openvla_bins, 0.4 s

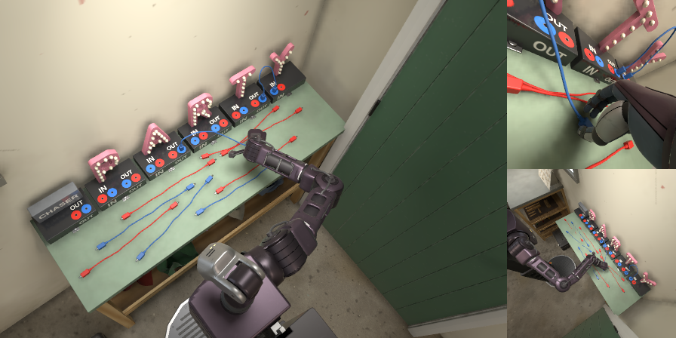R 0 -86 1598, 4 36 93, 1 -93 36, 21, tips 12 22 104, 20 56 105, 5 56 105, -8 34 56, -18 33 51. Base. Camera 2285, 11 -41 -90

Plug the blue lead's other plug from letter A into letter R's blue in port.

128 130 132 129 127 129 59 128 130 128 128 125 129 128 126 128 128 128 128 128 128 128 128 128 128
